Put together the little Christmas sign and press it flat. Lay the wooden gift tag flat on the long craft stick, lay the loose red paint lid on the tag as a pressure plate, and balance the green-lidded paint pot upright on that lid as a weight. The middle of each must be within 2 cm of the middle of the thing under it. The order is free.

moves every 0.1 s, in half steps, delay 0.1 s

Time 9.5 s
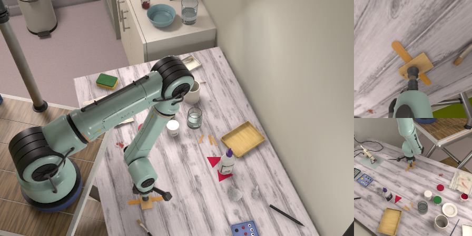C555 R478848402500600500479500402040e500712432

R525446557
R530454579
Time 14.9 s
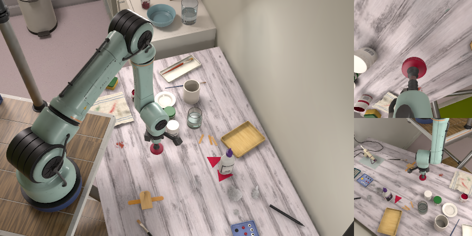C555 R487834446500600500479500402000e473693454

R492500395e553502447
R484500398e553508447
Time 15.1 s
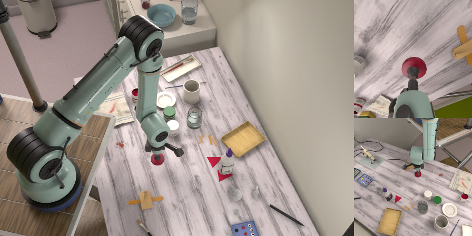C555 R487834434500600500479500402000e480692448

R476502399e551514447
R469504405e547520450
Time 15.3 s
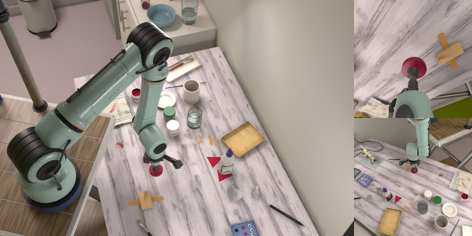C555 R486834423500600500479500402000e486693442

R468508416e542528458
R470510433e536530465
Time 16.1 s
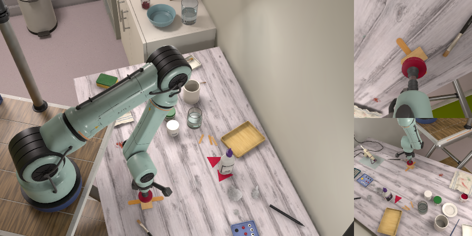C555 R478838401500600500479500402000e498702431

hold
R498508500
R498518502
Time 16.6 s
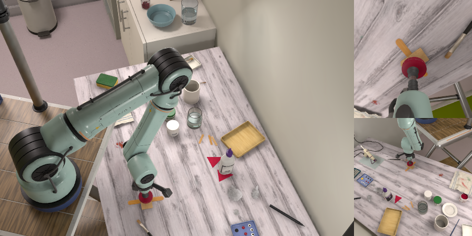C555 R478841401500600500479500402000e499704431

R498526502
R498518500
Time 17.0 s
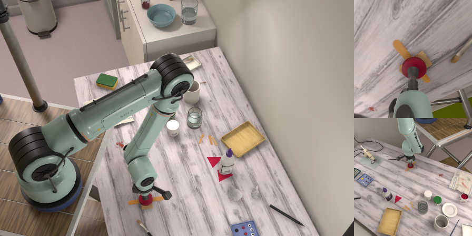C555 R477847401500600500479500402000e500711432

hold
hold
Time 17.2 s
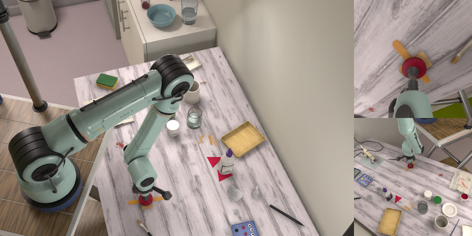C555 R477847401500600500479500402000e500712432

hold
hold
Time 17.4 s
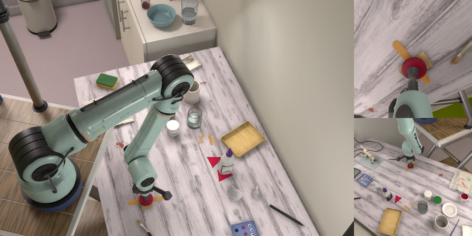C555 R478847402500600500479500402040e500712432

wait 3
R498488502
R498472502
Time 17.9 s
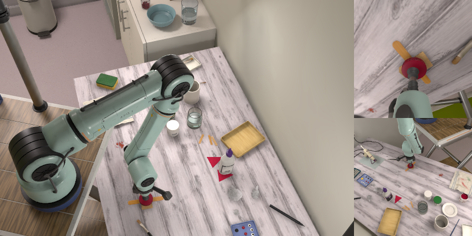C555 R478847402500600500479500402040e500712432

R501450510
R504432522
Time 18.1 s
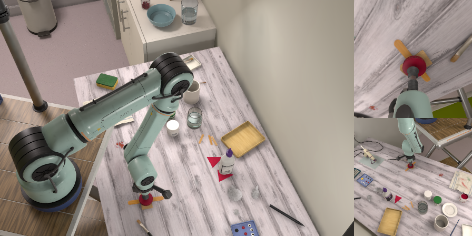C555 R478844402500600500479500402040e499709432

R508424545
R511426567
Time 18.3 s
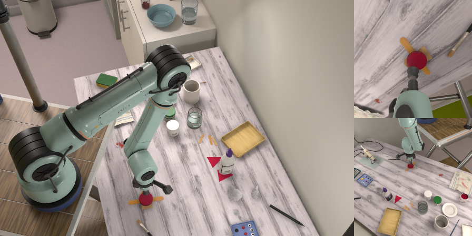C555 R478837404500600500479500402040e496700432

R517444588
R520466598
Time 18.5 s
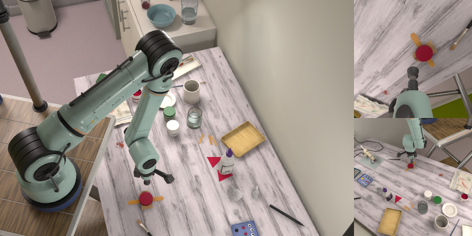C555 R480829412500600500479500402040e489689435

R522482605
R522492607
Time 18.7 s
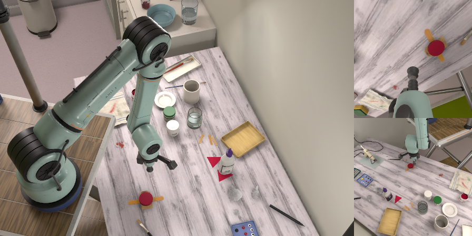C555 R482825423500600500479500402040e482683440

R520496606
R522498607
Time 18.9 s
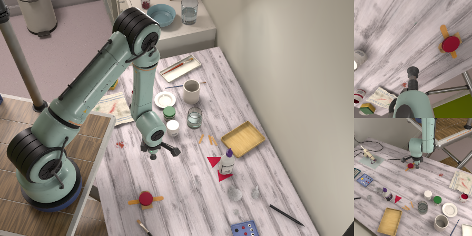C555 R485824435500600500479500402040e475682446

R522498607
R522498607
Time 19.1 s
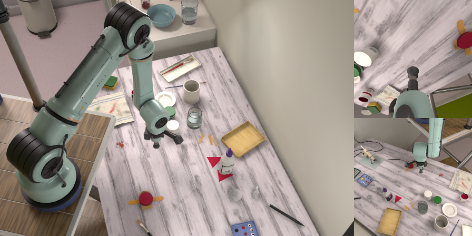C555 R487824447500600500479500402040e469683452

R522498607
R522500607e473522529
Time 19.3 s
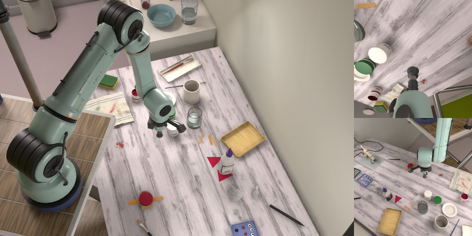C555 R490824459500600499479499402040e464685457

R520502606e479528528
R522502603e479534530
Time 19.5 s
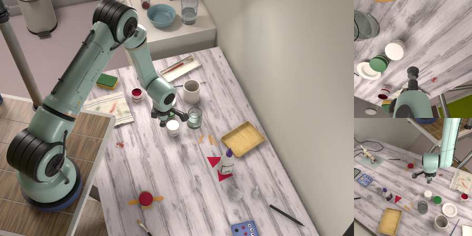C555 R492824471500600499479499402040e461687460

R519506592
R515508576
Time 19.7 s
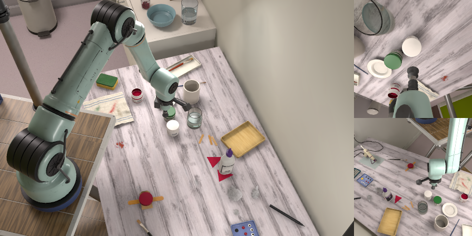C555 R495825483500600499479499402040e458691464

R509512551
R503512526
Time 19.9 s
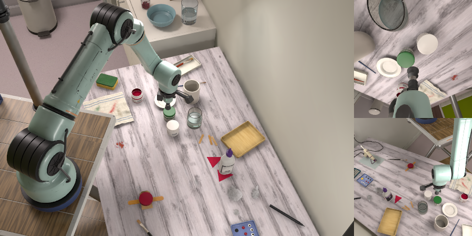C555 R497826492500600499479499402040e457695466

R501506510
hold
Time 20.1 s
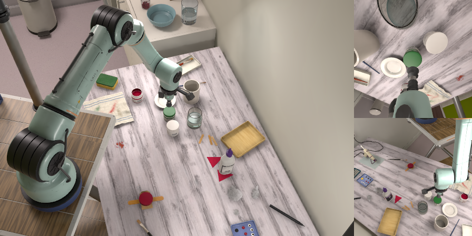C555 R498827495500600499479499402040e457698468

hold
hold
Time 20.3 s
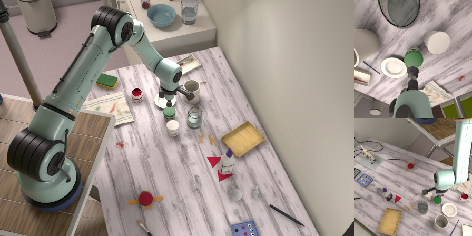C555 R498828496500600500479499402040e457699468

hold
hold
R498496498
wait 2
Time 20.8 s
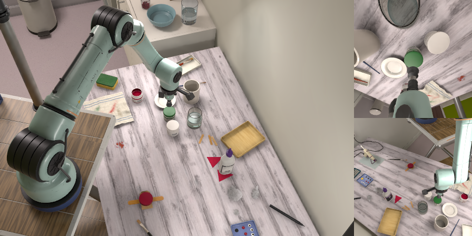C555 R498828495500600500479500402040e457698468

R498498498
hold
R498500498500500500460
R498508498
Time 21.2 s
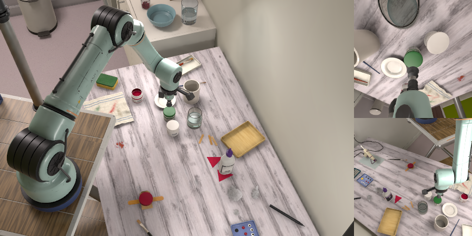C555 R498828495500600500479500402040e457698468

R498518500
R498526500
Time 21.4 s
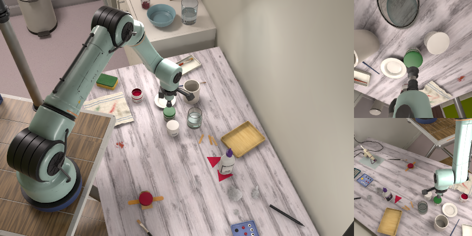C555 R498829495500600500479499402040e457699468

R498532500
R498528498
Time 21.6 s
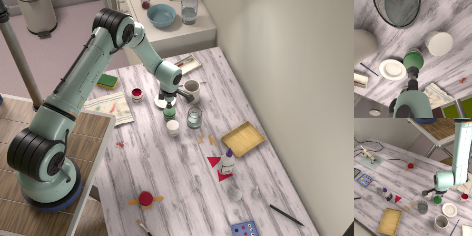C555 R498832495500600499479499402000e458702468

R498518498
R498508500
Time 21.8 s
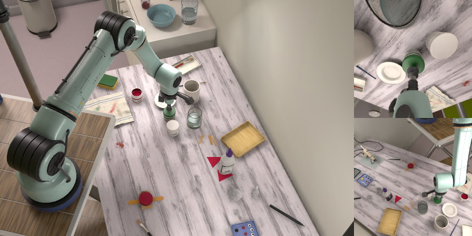C555 R498835495500600499479499402000e458705469

R498504500
hold
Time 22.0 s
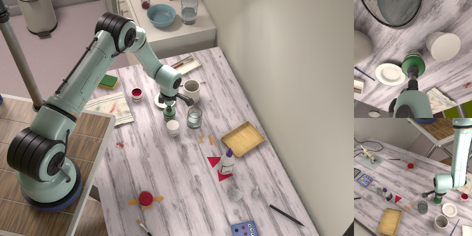C555 R498837495500600500479500402000e458706469

hold
hold
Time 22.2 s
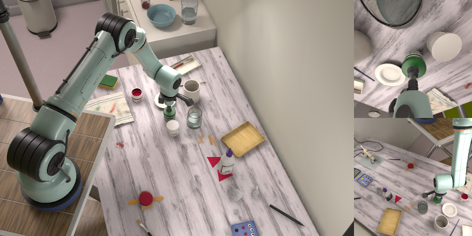C555 R498837495500600500479500402000e458707469

hold
R500500498
R500502498
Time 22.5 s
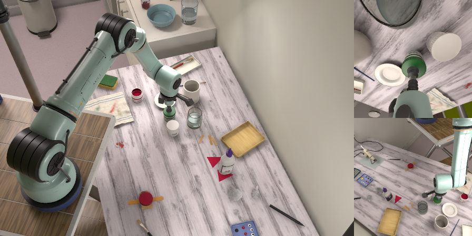C555 R498837495500600500479500402000e458707469

hold
R498498500
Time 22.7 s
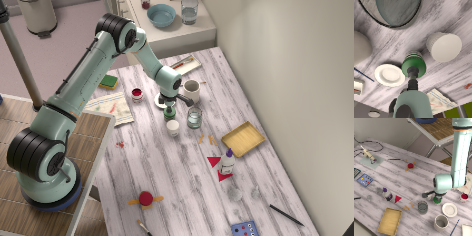C555 R498838495500600500479500402000e459707469

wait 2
R498500500
R498502500
hold
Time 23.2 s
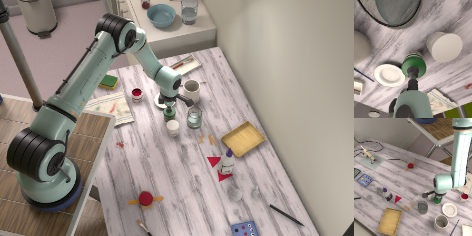C555 R498838495500600500479500402000e458707470

hold
R500492500
R500476500
R498450498
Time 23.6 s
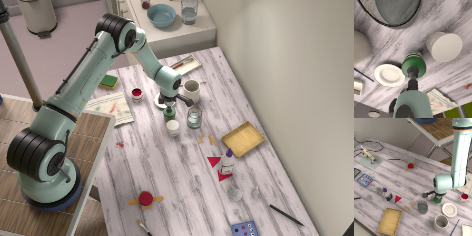C555 R498837495500600500479500402000e458707469

R496430496
R496418483
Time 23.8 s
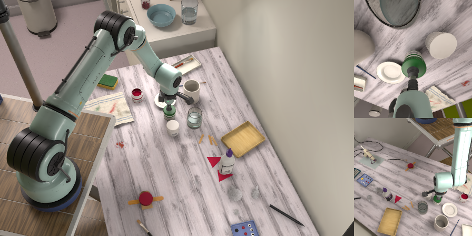C555 R498832495500600500479500402000e458702469

R491418465
R484448434
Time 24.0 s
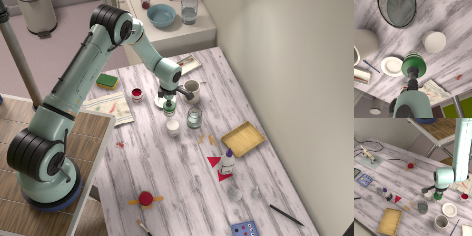C555 R497824494500600500479500402000e456694466

R479482407
R478498395
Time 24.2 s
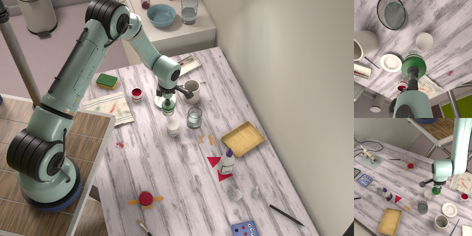C555 R496817487500600500479500402000e456687463

R478500393
R476498395
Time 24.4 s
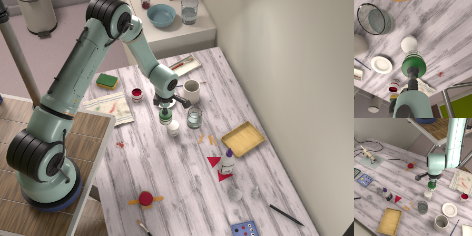C555 R493817475500600500480500402000e458683459

R476496395
R476498395
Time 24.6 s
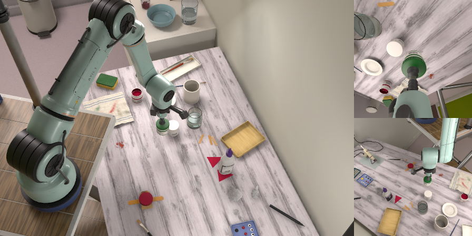C555 R491817463500600500479500402000e461679456

R478498395
R478498395
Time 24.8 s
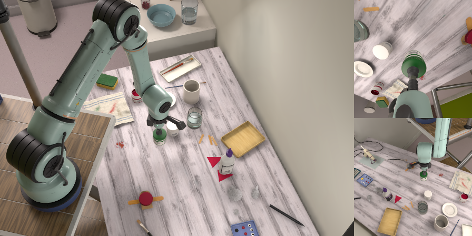C555 R488817452500600500479500402000e465677451

R476498397
R478500395
